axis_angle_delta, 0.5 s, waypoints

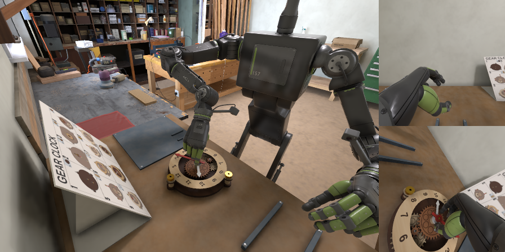R 513 -29 923, 4 -5 -100, 90 44 1, 15, tips 15 26 124, 15 69 126, 6 43 72, -10 40 65, -22 40 57. L 566 308 1029, 60 -56 -58, -78 -24 -58, 50, tips 15 -15 124, 23 -79 126, 6 -79 125, -10 -41 66, -21 -39 59. Base. Camera 886 252 1362, -63 -55 -54, -67 75 2

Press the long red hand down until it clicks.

right position: 0.0 0.0 0.8; rotation: 0.79 0.62 -0.01 3.5; gripper: 1.5; thumb: 0.0 0.1 0.0; index: 0.0 0.0 0.0; middle: 0.0 0.0 0.2; ring: 0.0 0.0 0.2; little: 0.1 -0.1 0.3
left position: 0.0 -0.1 0.0; rotation: 1.00 0.01 -0.02 0.1; thumb: 0.0 0.0 0.0; index: 0.0 0.0 -0.1; middle: 0.0 0.0 0.0; ring: 0.0 0.0 0.0; little: 0.0 0.0 0.0
base: 0.0 0.0 0.0
